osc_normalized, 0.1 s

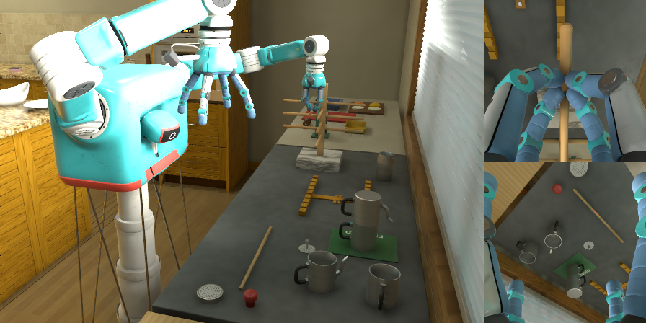R 409 -348 463, 0 0 -100, 0 100 0, 126, tips 0 -73 123, 72 0 123, 0 72 123, -72 0 123. L 507 398 314, 0 -2 -100, -71 -71 1, 7, tips 0 9 121, 11 0 122, 0 -11 122, -11 0 122. Base. Camera 701 -1178 664, -26 91 -33, 96 28 0

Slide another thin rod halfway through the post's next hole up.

[0.000, 0.000, 0.000, 0.000, 0.000, 0.000, -1.00, 0.000, 0.000, 0.000, 0.000, 0.000, 0.000, 0.000, 0.000, 0.000, 0.000, 0.000, 0.000, 0.003, 0.017, 0.003, 0.000, 0.000, 0.000, 1.00, 0.000, 0.000, 0.000, 0.000, 0.000, 0.000, 0.000, 0.000, 0.000, 0.000, 0.000, 0.000, 0.000, 0.000, 0.000]
